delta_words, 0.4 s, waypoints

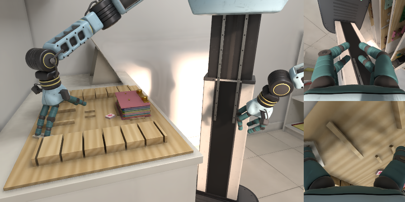R -310 312 670, 7 98 18, 36 -19 91, 112, tips 19 -94 113, 19 93 114, -19 94 113, -19 -95 113. L 358 380 743, -20 88 42, -94 -29 15, 19, tips 19 18 131, 19 -18 131, -19 -18 131, -19 18 131. Base. Camera 1140, -1 34 94, 100 2 0

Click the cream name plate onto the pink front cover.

R left 3 down 2 near 4 tipaway 1t500499499i500501499m500500500r500497497 L left 1 open 1t500500500i500500500m500500500r500500499 B500500500
